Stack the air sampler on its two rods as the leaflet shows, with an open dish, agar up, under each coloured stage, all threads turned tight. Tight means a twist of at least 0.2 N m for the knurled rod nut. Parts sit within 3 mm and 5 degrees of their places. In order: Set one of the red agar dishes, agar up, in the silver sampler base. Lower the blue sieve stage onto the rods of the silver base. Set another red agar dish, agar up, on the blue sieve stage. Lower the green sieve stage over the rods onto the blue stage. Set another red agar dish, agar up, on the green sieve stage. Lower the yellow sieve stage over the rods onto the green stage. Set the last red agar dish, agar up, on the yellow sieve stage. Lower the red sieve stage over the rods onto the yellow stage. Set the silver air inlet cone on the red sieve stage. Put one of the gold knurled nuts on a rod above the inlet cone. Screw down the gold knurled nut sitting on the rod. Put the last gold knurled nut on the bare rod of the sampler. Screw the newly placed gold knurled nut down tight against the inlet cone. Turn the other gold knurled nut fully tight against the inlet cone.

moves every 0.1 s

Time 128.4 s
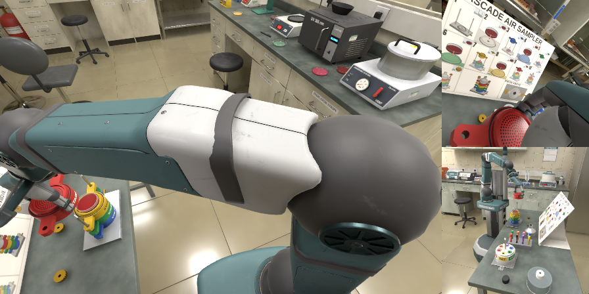C548 R413599298500600499404500528072t515505625i521592628m504592625e526534269 E490548

B536499490
B525499494
B512500498
hold
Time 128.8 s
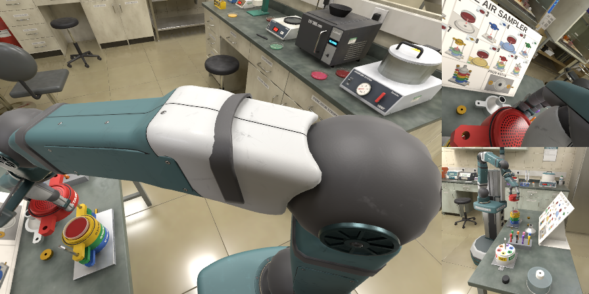C548 R413599298500600499404500528072t514505625i521592628m504592625e526534269 E490548

hold
hold
hold
hold
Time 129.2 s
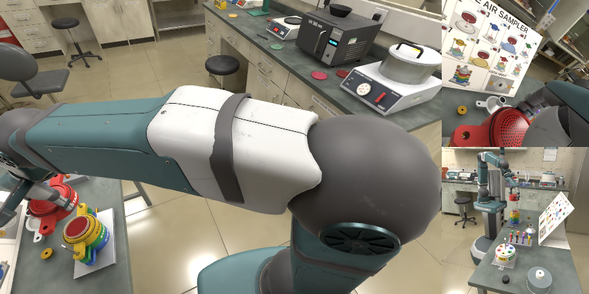C548 R413599298500600500404500528072t514505625i521592628m504592625e526534269 E490548

R499505497
R498513495500499500500
R497519494500498500500
R497521493
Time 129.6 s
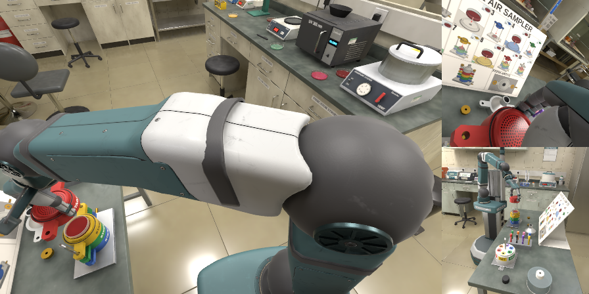C548 R412604297500600500404500527072t514505625i521593628m504592625e525534270 E490548

R498519495500499500500
R499515497
R499507499
hold
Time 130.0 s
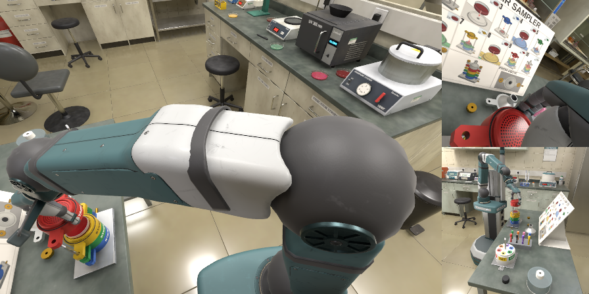C548 R411610295500600500403500526072t514505625i521592628m504592625e523535270 E490548

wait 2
Rt503541492i498482501
R501499501
R501501501500501500500
R502504501499502500500
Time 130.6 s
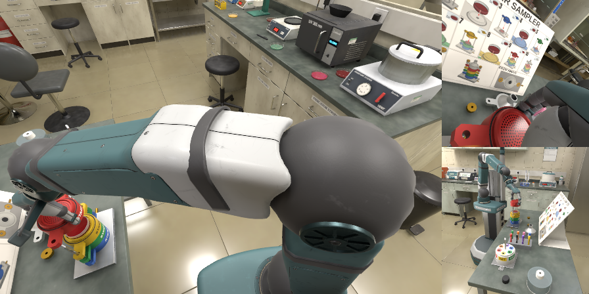C548 R411611295500600499404500527072t515506625i521593628m504592626e523535270 E490548

R501505500
R501505500
R500505500
R500505500
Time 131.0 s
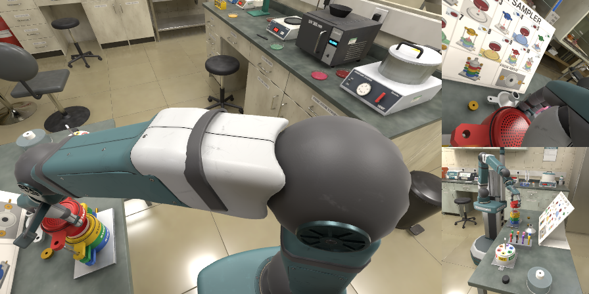C548 R411613295500600498404500527072t515506625i521593627m504593626e522535270 E490548

R500505500
R501505500
R501503500
hold
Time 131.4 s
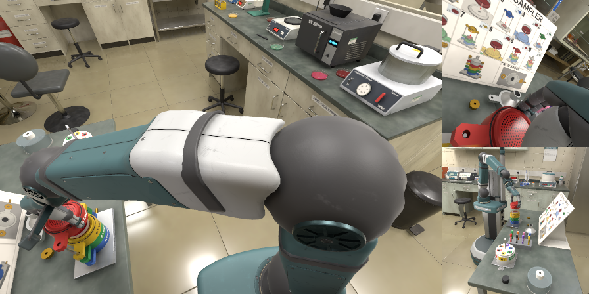C548 R412615295500600498404500527072t515506625i521593627m504593626e522535270 E490548

hold
R500510500
R500520500
R500523500
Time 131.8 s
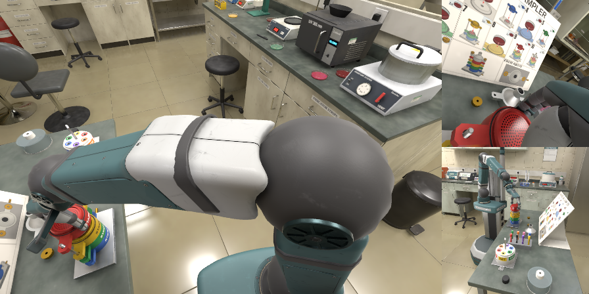C548 R412621295500600498404500527072t515506625i521593627m504593626e520535271 E490548

R500520500
R501515500
R501511500
R500505500
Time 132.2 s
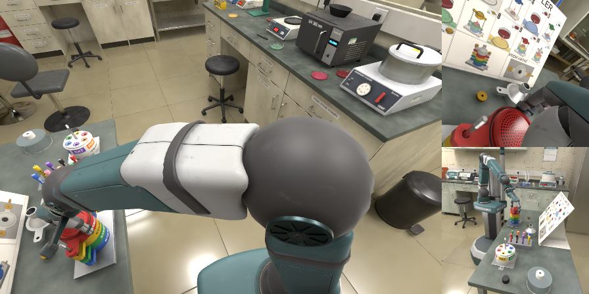C548 R412627295500600499404500527072t515506625i521593627m504593626e518536271 E490548

R500501500
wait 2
Rt501531496i499486501m501485498
Rt500511500i500495501m500495500
Rt500499500i500501500m500501500
Rt500497500i500503500m500503500
Rt500496499i500502499m500505500
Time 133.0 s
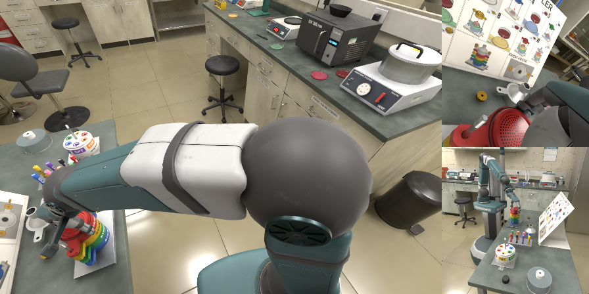C548 R411627295500600499404500527077t515503625i521596627m504595625e517536272 E490548

Rt500486499i500506499m500510500
Rt500486499i500509498m500506500
R501501500t500493500i500511497m500501500
Rt500501500i500506498
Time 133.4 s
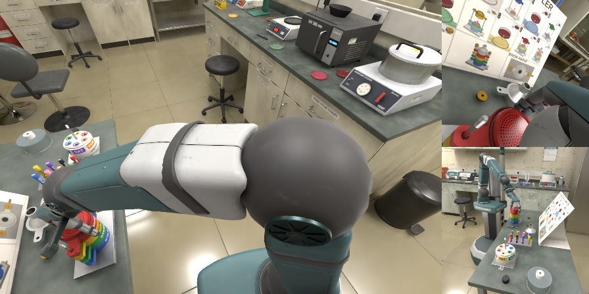C548 R412627295500600499404500527096t515489624i521604625m504602626e517536272 E490548

R500500500t500504501
Ri500498501
Ri500495501
Ri500494501
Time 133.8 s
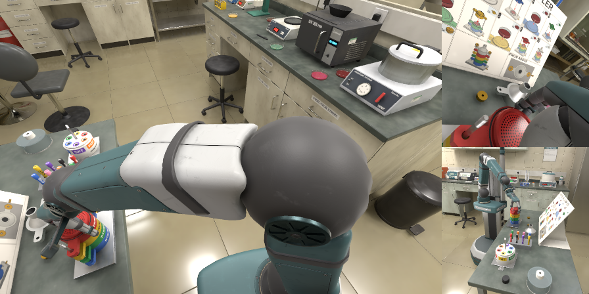C548 R412627295500600499404500527093t515493624i521602626m504600626e517536272 E490548

R500498500
R500490500i500501499
R500480500i500503498
R497471501i500504498
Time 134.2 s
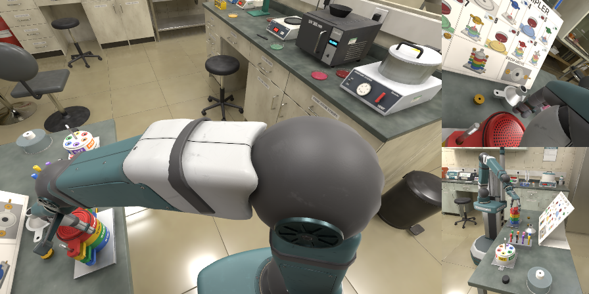C548 R411621295500600499404500527090t515493624i521596627m504600626e519536271 E490548

R491469502t500497499i500507498m500503500
R481474504
R472482506
R464493508t500499500
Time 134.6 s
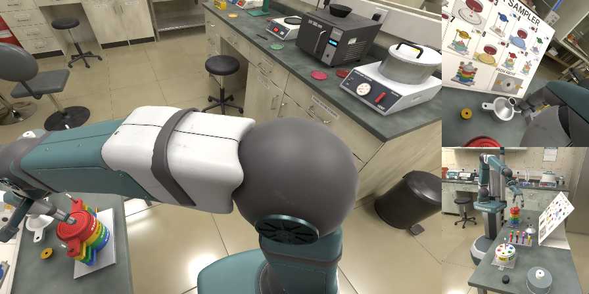C548 R402612297500600498404500527096t515490624i521601626m504603626e516537272 E490548

R460502510
R458512511
R459520513501499501500
R461528513
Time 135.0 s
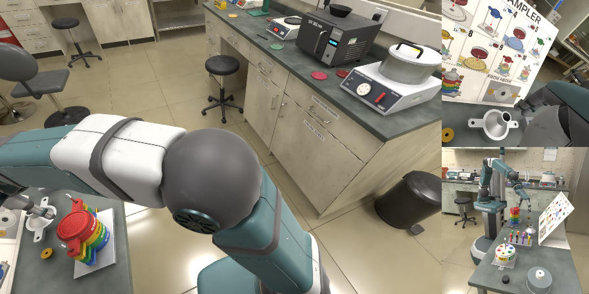C548 R385617302500600499404501527096t515490624i521601626m504603626e500544276 E490548

R463533514501500501500
R465536514
R466535515
R471531513
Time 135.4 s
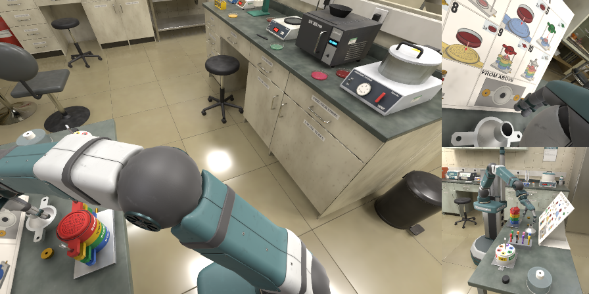C548 R371632308500600499404501527096t515490624i521601626m504603626e484555281 E490548

R477526510
R486520506
R493516503
R498509501
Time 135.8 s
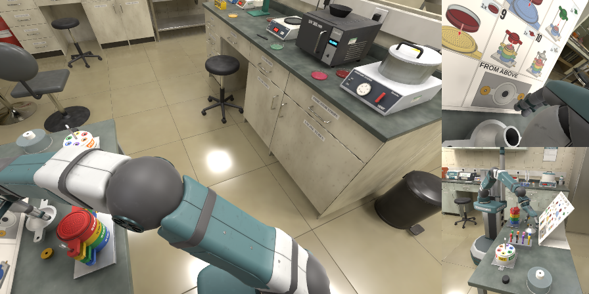C548 R365640310500600500404500527096t515490624i521601626m504603626e477563283 E490548

R499503501
R500500500500500500500
hold
R500501500
R500507500
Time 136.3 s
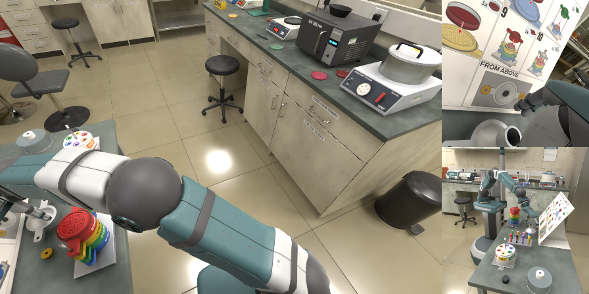C548 R365640310500600500404500527096t515490624i521601626m504603626e476564283 E490548

R500514500
R501520500
R501520500
R500518500
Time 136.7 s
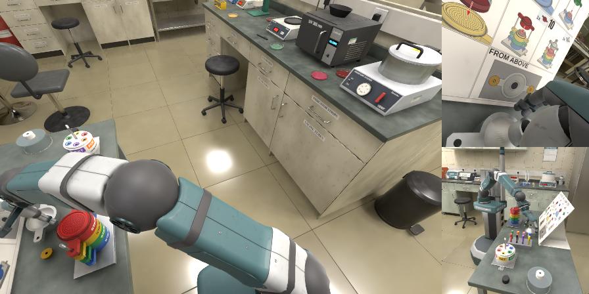C548 R365648310500600500404500527096t515490624i521601626m504603626e475566284 E490548

R500515500
hold
R501502500
hold
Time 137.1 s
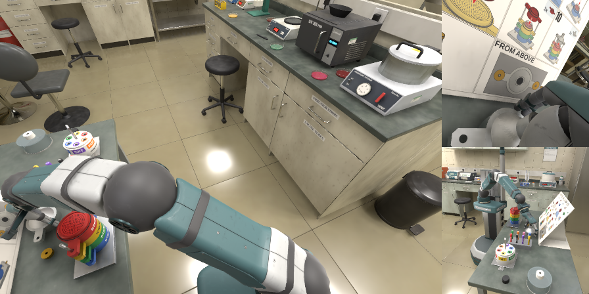C548 R365651310500600500404500527096t515490624i521601626m504603626e474567284 E490548

R500500500
Rt500506501i500498500m500496500
Ri500498500
Rt500505500i500499499m500496499
Rt500503500m500496500
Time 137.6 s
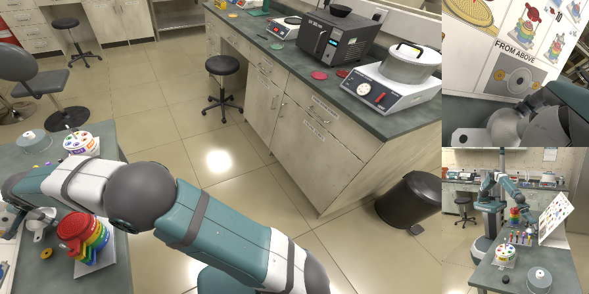C548 R365651310500600500404500527085t515497625i521596627m504599625e474567284 E490548

Rt500503500i500505499m500495500
Rt500504500i500508498m500495500
Rt500504500m500495500
Rt500504500m500495500
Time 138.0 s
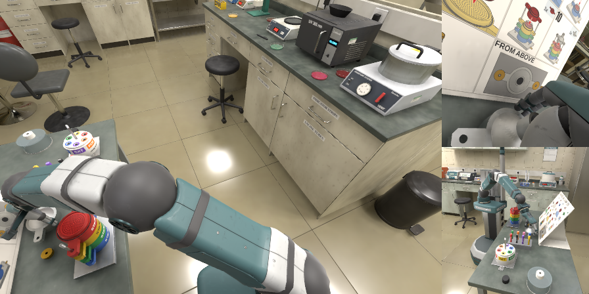C548 R365651310500600500404500527082t515501625i521603625m504592625e474567284 E490548

Rt500499500m500495500
Rt500505500i500497501m500498500
Rt501522500i500486503m500493500
Rt502539496i499476504m500488499
Rt502541494i499476502m500485498
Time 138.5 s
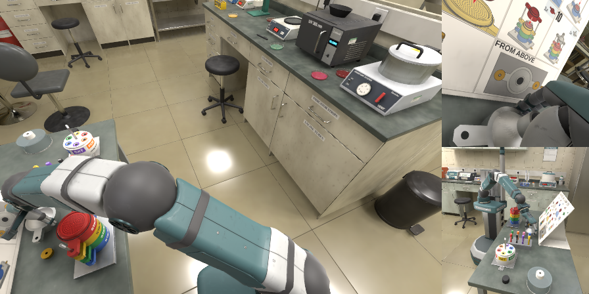C548 R365651310500600500404500527073t516505625i521594627m504593626e474567284 E490548

Rt501540493i499478501m501480497
hold
hold
hold
R500488500
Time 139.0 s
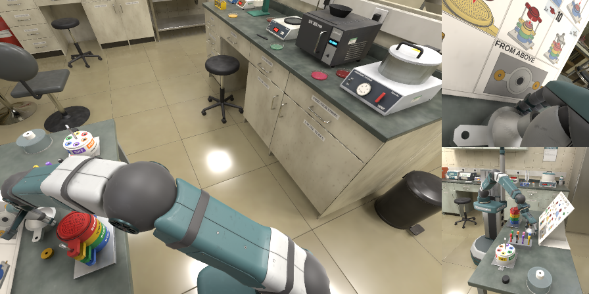C548 R365651310500600500404500527072t516506625i521593627m503592625e474567284 E490548

R500475500
R501459499
R504450498
R509444497
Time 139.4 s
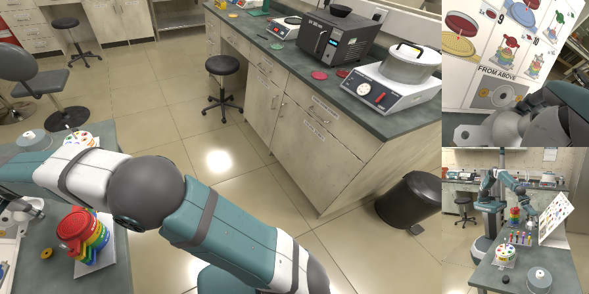C548 R366634310500600500404500527072t516506625i521593627m503592625e477562283 E490548

R517445495
R526450492
R534456489
R541463486
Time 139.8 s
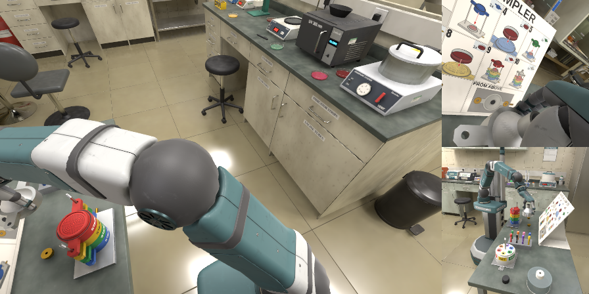C548 R378615306499600500404499527072t516506625i521593627m503592625e489551280 E490548

R546471484
R550477484
R551481484
R547485486499500499500
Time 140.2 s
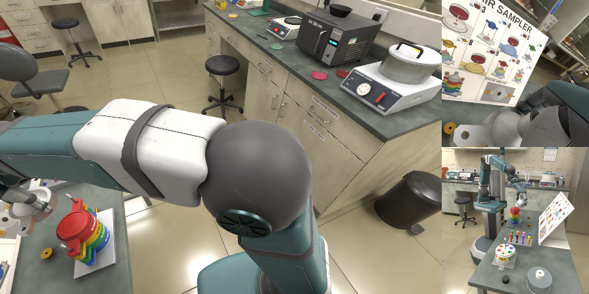C548 R398606300499600499404499527072t516506625i521593628m503592625e509539274 E490548

R541489487t500540492
R533497490
R527506492
R517514495
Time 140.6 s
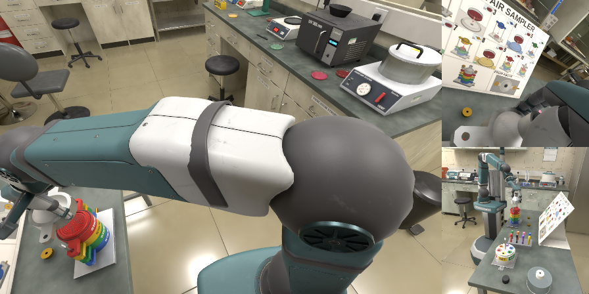C548 R411606296500600499404500527072t515506625i521593628m503592625e523535270 E490548

R507517498
R502512500
hold
hold
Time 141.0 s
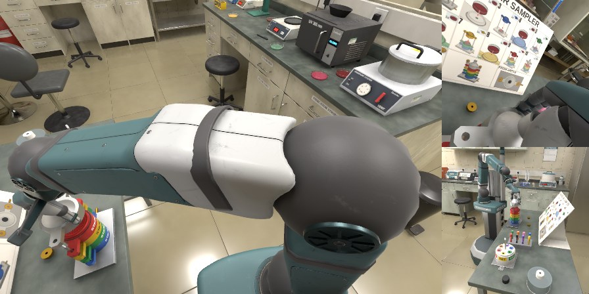C548 R412610295500600499404500527072t515506625i521593628m503592625e523535270 E490548

R500499500
hold
R500502500499501500500
R500503500
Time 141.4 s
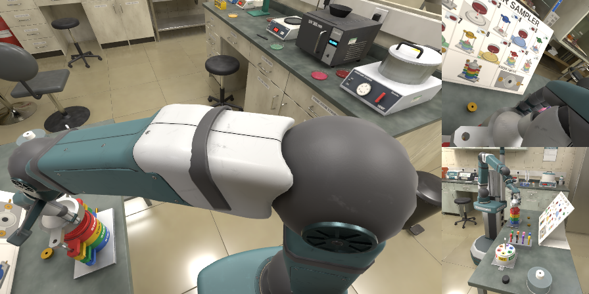C548 R412611295500600498404501528072t515506625i521593628m503592625e523535270 E490548

R500505500499501501500
R500505500
R500505500
R500505500
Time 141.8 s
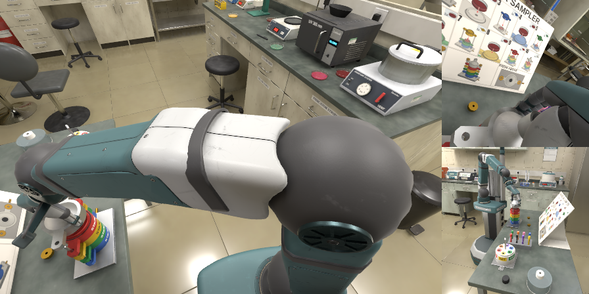C548 R411613295499600498404500528072t515506625i521593628m504592625e523535270 E490548

R500505500
R501504500
R501503500
hold
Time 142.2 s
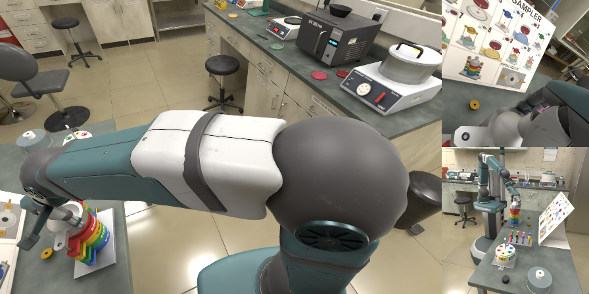C548 R412615295499600498404500528072t515506625i521593628m503592625e522535270 E490548

hold
hold
R500504500500500500500
R500509500
R500511500
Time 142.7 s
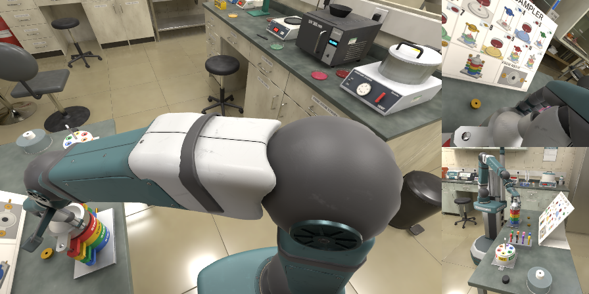C548 R412618295499600498404500528072t515506625i521593628m503592625e521535270 E490548

R501509501
R501505500
R500501500
Rt503540493i498481501m502481498
hold
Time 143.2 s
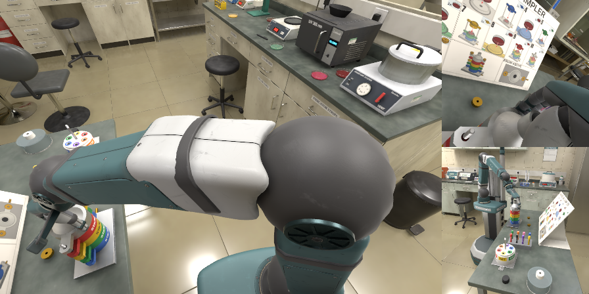C548 R412619295499600498404500528072t514506625i521593628m504593625e520535271 E490548

R500500500t502531496i499486501m501485499
Rt500510500i500495501m500495500
Rt499499500i500501500m500501500
Rt499497500i500503500m500503500
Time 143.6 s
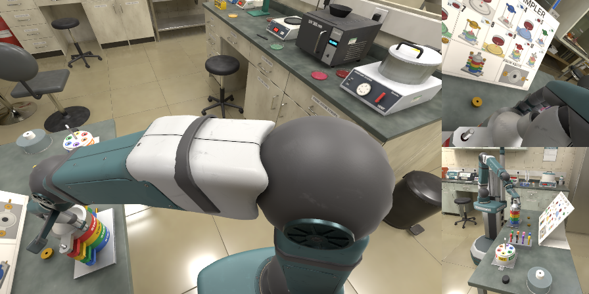C548 R411619295499600498404500528076t515503625i521595627m504594625e520535271 E490548

Rt500496500i500503499m500505500
Rt500488499i500507498m500508500
Rt501490499i500509497m500505500
R501500500t501494500i500512497
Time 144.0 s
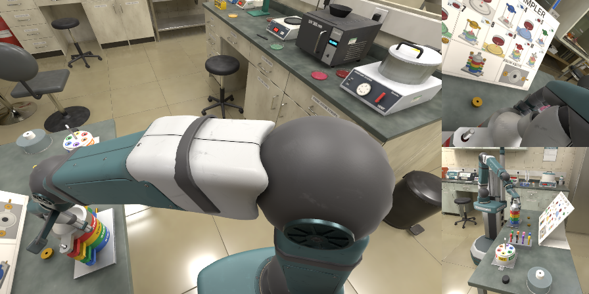C548 R411620295499600498404500528093t515492624i521600626m504601625e520535271 E490548

Rt501500500i500508498
Ri500502499
Rt500502500i500496501
Ri500495501
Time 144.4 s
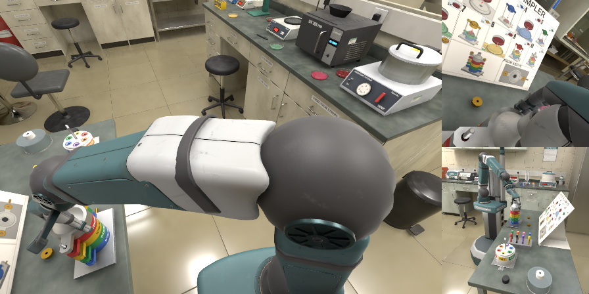C548 R412620295499600498404500528093t515493624i521601626m504601625e520535271 E490548

Ri500499500
R500498500
R500490500i500505498
R501480500i501506497
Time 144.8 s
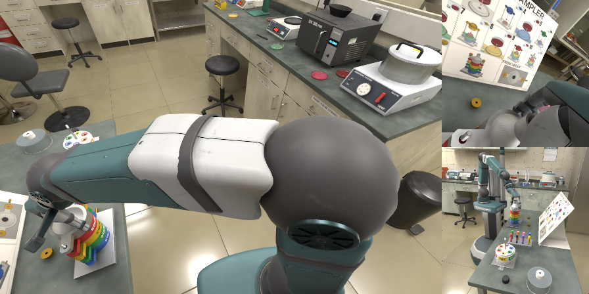C548 R412617295499600498404500528090t515494625i521597627m504601625e521535271 E490548

R501470499i500504498
R500464500
R500468500i500502499
R500477500
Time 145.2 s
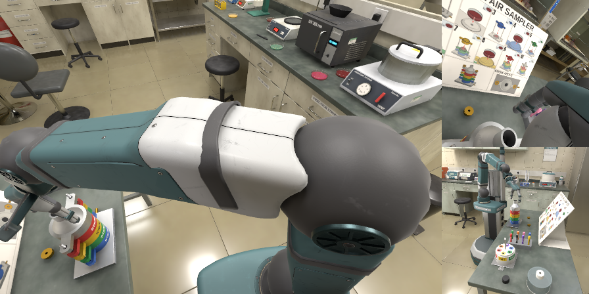C548 R412605295499600498404500528090t515493624i521597627m504601625e524534270 E490548

R500489500
R500496500
hold
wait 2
Rt500499500i500505498m500493500
